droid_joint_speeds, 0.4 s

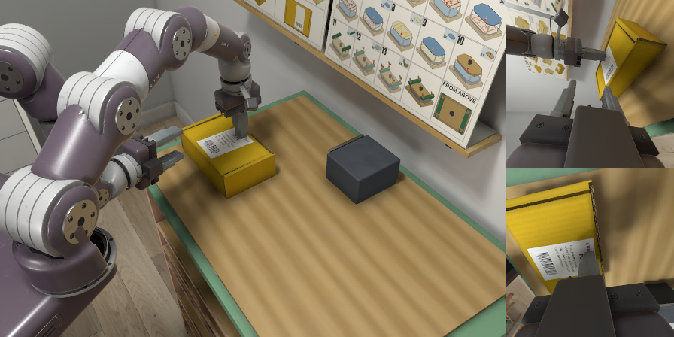R joints -4 63 4 60 0 53 -58, 598 -149 86, 1 0 -100, 89 -45 1, 0. L joints -59 37 44 100 51 -80 -90, 427 -91 152, 98 -13 -17, -17 2 -99, 50. Torso joints 758. Base. Camera -189 -683 814, 63 41 -67, 50 -87 -6

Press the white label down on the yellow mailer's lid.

[0.00, -0.14, 0.00, 0.09, 0.00, 0.04, 0.00, 1.00, -0.01, 0.00, 0.00, 0.00, 0.01, 0.00, 0.00, 0.46, 0.000, 0.000, 0.000, 0.000]
